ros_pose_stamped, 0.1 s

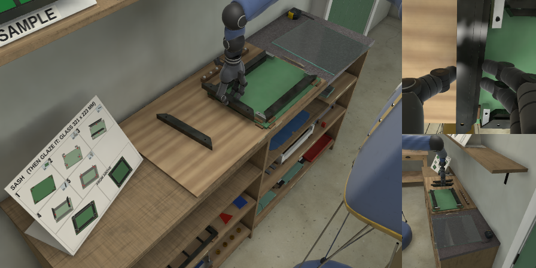R 704 -232 88, 0 0 -100, -21 -98 0, 32, tips 0 -27 176, 15 28 178, -15 28 178. Base. Camera 163 823 1124, 37 -58 -73, -84 -54 0
pose: {position: {x: 0.7045, y: -0.2316, z: 0.0877}, orientation: {x: 0.994, y: -0.106, z: 0.000, w: 0.000}}
gripper: {position: 0.0325}
thumb: {thumb_x: 0.0000, thumb_y: -0.0270, thumb_z: 0.1760}
index: {index_x: 0.0152, index_y: 0.0278, index_z: 0.1777}
middle: {middle_x: -0.0152, middle_y: 0.0280, middle_z: 0.1776}
base: {forward: 0.0000, left: 0.0000, turn_left: 0.000}

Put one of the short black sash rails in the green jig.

pose: {position: {x: 0.7066, y: -0.2347, z: 0.0884}, orientation: {x: 0.996, y: -0.091, z: 0.004, w: 0.000}}
gripper: {position: 0.0178}
thumb: {thumb_x: 0.0000, thumb_y: -0.0041, thumb_z: 0.1675}
index: {index_x: 0.0152, index_y: 0.0088, index_z: 0.1717}
middle: {middle_x: -0.0152, middle_y: 0.0101, middle_z: 0.1725}
